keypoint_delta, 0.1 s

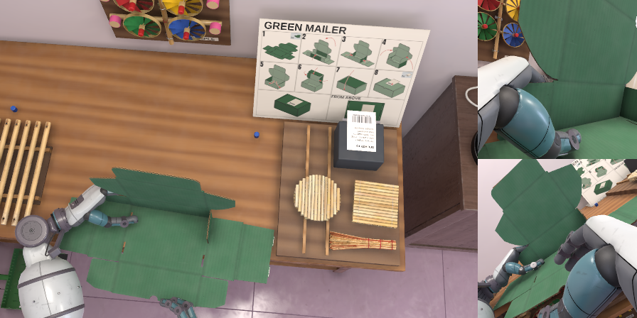R -205 1237 5, -79 25 56, 53 -18 83, 72, tips 22 12 153, 30 104 154, 6 104 154. L -290 1260 296, 84 54 -2, -33 49 -81, 41, tips 38 -31 151, 30 -92 154, 6 -93 154. Base. Camera 2100, 0 95 32, 100 0 0

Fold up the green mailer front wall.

R465531471498494506504474508t500500500i500500500m500500500 L504518499499505491506491510t483512502i500501501m500501500 B500500500
